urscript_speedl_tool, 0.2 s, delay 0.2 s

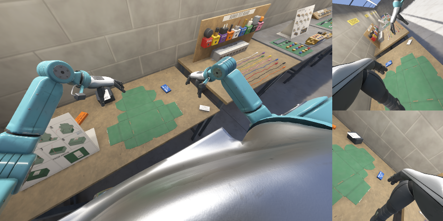R 155 455 455, 0 100 0, -47 0 88, 96, tips 15 -12 123, 21 106 124, 4 106 125. L -258 410 357, 0 100 0, -64 0 -77, 96, tips 15 12 123, 21 -106 124, 4 -106 125. Base. Head -28 56. Camera 753, 0 83 56, 100 0 0

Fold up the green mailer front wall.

speedl(in_tool([0.000, 0.000, 0.000, 0.00, 0.00, 0.00]), a=5) # right
rq_move(0) # right
set_thumb([0.000, 0.000, 0.000]) # right
set_index([0.000, 0.000, 0.000]) # right
set_middle([0.000, 0.000, 0.000]) # right
speedl(in_tool([0.000, 0.000, 0.000, 0.00, 0.00, 0.00]), a=5) # left
rq_move(0) # left
set_thumb([0.000, 0.000, 0.000]) # left
set_index([0.000, 0.000, 0.000]) # left
set_middle([0.000, 0.000, 0.000]) # left
set_base([0.003, -0.001, 0.01])
set_head([0.00, 0.00])
